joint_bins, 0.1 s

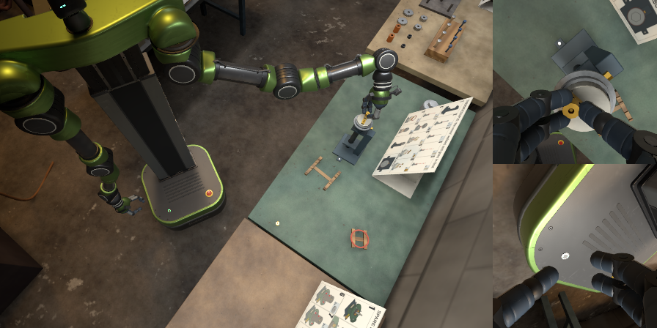R joints 101 -5 30 40 -41 95, 100 -252 403, -4 54 -84, -72 57 40, 29, tips 0 -24 145, 12 23 147, -12 23 146. L joints 71 61 48 42 -101 105, 380 850 1023, 2 0 -100, 96 -26 1, 5, tips 0 11 145, 12 -11 146, -12 -11 146. Torso joints 580. Base. Camera 788 142 2042, -37 15 -92, 41 91 -2

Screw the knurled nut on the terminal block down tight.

128 128 128 128 128 128 58 128 128 128 128 128 128 128 128 128 128 130 124 127 127 124 0 128 131 129 128 126 129 128 126 129 128 128 128 128
